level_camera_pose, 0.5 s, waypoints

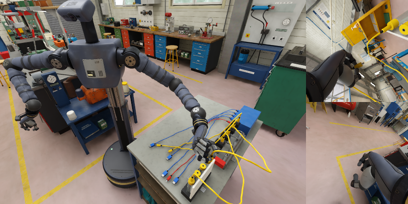R -857 685 658, 3 99 -11, -99 4 10, 17, tips 17 25 106, 17 69 108, 6 43 74, -10 40 66, -21 40 59. L 212 495 298, 52 12 -85, 85 1 52, 0, tips 18 -38 105, 19 -59 106, 6 -46 62, -10 -43 56, -22 -42 51. Base. Camera 807, -3 59 81, 100 4 0
R286671415503599489401504510017t500500500i500500500m500500500r500500500l500500500 L553624325552512415585501552000t500500500i500500500m500500500r500500500l500500500 B500500500

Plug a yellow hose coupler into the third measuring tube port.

L548640328551510415586500551000t505474482i508529475r500501500l501500500
